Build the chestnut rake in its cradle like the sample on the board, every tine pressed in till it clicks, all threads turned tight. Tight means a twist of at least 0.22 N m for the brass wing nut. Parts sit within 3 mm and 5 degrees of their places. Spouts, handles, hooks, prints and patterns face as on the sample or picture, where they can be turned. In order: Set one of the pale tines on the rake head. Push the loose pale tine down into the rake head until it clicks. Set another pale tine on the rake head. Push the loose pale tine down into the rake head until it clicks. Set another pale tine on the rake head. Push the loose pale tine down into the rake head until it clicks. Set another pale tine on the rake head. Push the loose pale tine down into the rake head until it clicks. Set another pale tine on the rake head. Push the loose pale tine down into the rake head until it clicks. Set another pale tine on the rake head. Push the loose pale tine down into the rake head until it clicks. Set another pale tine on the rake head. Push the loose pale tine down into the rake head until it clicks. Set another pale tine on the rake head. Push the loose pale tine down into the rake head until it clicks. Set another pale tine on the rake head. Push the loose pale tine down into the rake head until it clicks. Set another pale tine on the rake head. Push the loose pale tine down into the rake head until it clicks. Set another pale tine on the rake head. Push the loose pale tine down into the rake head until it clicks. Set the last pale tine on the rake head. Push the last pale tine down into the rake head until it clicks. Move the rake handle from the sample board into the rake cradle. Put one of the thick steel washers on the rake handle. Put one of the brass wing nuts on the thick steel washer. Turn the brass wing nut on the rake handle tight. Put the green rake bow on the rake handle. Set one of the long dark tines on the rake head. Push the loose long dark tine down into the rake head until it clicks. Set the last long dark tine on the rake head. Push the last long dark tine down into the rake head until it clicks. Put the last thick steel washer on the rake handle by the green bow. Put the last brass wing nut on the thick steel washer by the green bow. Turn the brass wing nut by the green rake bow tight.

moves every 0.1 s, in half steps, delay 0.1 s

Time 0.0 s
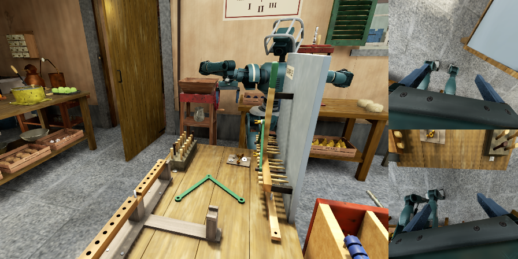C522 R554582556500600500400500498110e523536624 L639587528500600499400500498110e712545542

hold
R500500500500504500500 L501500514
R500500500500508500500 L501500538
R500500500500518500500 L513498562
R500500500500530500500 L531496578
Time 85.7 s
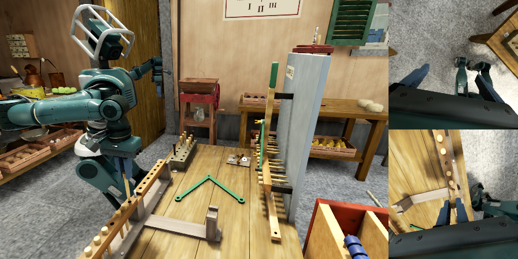C522 R452597382500600500403500524014e377547388 L442577596501600500524500403110e392547646

R500532500
R500538500
R500540500e496510500
R500536500500500500510e502510499
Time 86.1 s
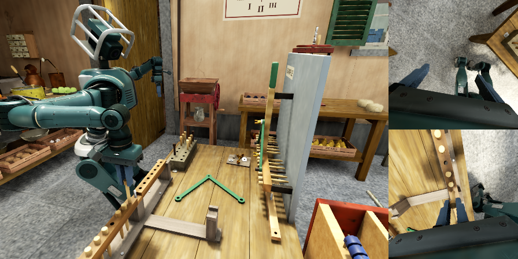C522 R452604382500600500403500524014e377548388 L442577596501600500524500403110e392547646

R500522500500500500509e502508499
Re500502500
hold
R500498500
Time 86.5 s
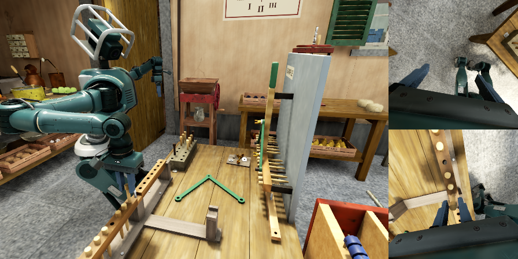C522 R452608382500600500403500524023e377549388 L442577596501600500524500403110e392547646

R501484502
R501468502
R501462502
R501464502
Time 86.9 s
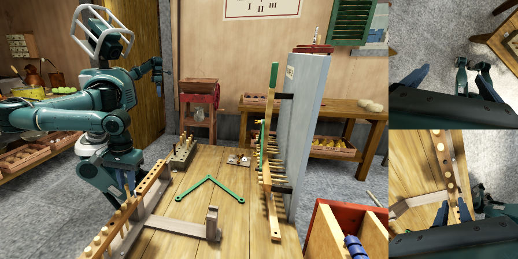C522 R452604382500600500403500524023e377548388 L442577596501600500524500403110e392547646

R500478500
R500492500
hold
R500500500500500500477
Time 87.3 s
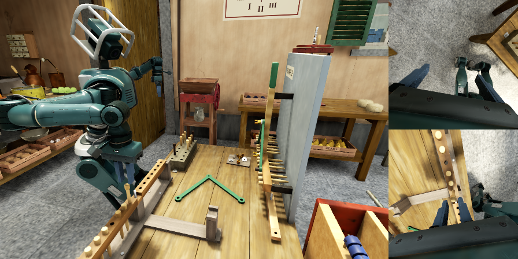C522 R452600382500600500403500524023e377547388 L442577596501600500524500403110e392547646

hold
hold
hold
hold
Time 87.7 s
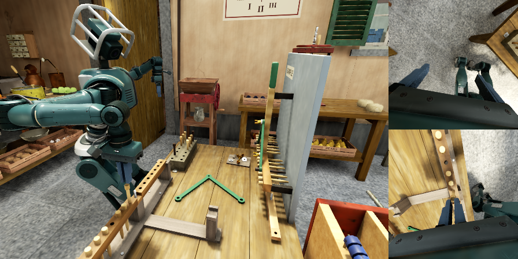C522 R452600382500600500403500524000e377547388 L442577596501600500524500403110e392547646

hold
R500504500
R500520500e500508500
R500540500e502512499
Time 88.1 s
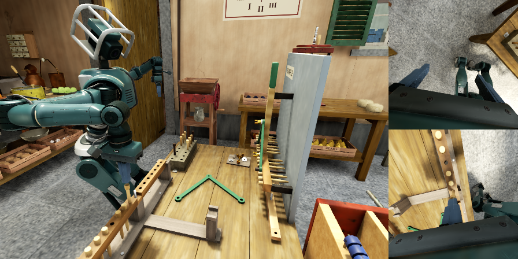C522 R452602382500600500403500524000e377548388 L442577596501600500524500403110e392548646

R500552500e502508499
R500558500e504504498
R500566500e505508497
R499566498e505512497
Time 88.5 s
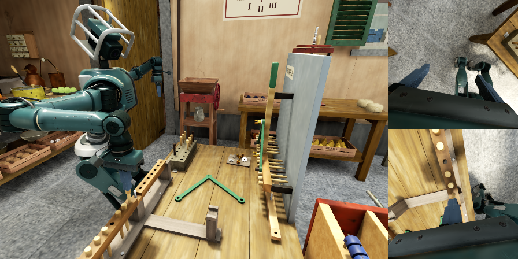C522 R452610382500600500403500524000e377549388 L442577596501600500524500403110e392548646

R499556498
R500544500
R500528500
hold
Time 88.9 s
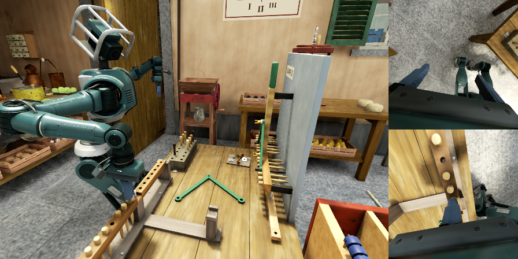C522 R452616382501600499403501524000e378550388 L442577596501600500524499403110e392548646

hold
R501502502
R503476510501500502534
R514450536e505498497
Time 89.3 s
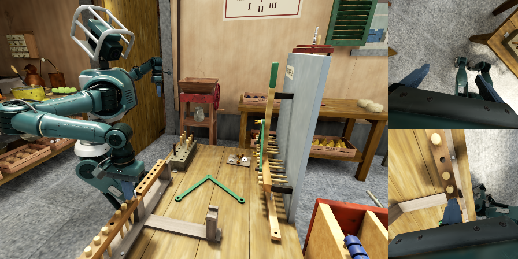C522 R453613383500600500403500524007e378549388 L442577596501600500524500403110e392548646

R523438567
R532460589
R535488601
R538500606e569506476
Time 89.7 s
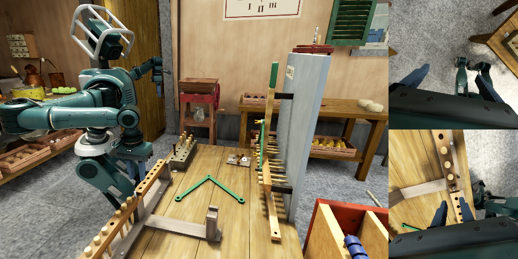C522 R459606400500600499403500524034e385548385 L442577596501600500524500403110e392547646

R539500608
R539500608502500499500
R537500609
R536500607
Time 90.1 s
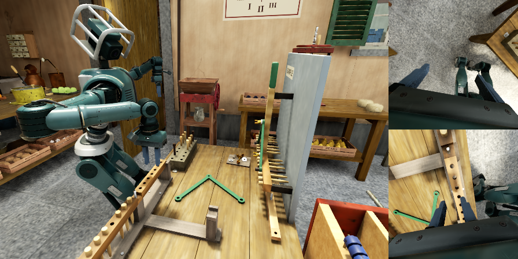C522 R467606423500600500403500524034e405549380 L442577596501600500524500403110e392547646

R538500606
R538502606
R539500608
R538500606
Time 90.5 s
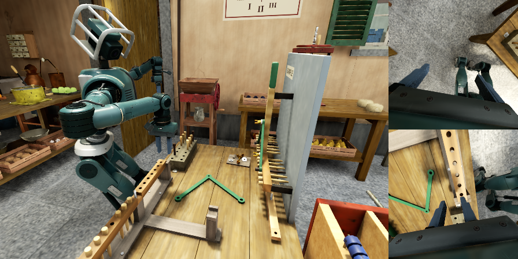C522 R474606446500600500403500524034e433551383 L442577596501600500524500403110e392547646

R538500606
R538500606e624504567
R538500606
R536500607
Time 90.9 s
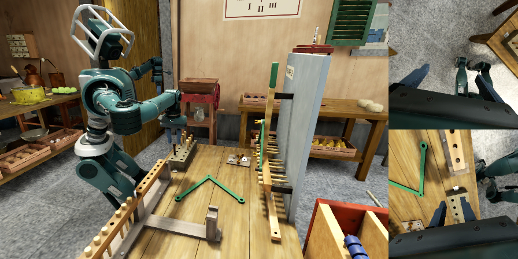C522 R483606469500600500403500525034e460552397 L442577596501600500524500403110e392548646

R537500609
R538500606
R536502603
R531512587
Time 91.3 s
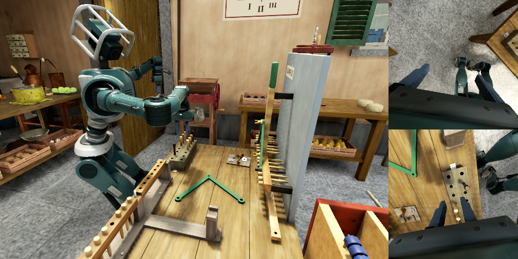C522 R491606494500600500403500524034e478554417 L442577596501600500524500403110e392548646

R524524569e534506568
R514538540
R506544517
R502532504
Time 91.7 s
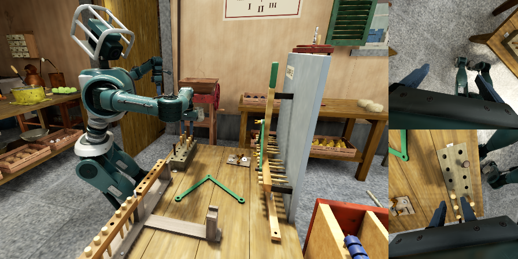C522 R494613502500600500403500524034e483556427 L442577596501600500524500403110e392548646

R501512502
hold
hold
hold
R502518499
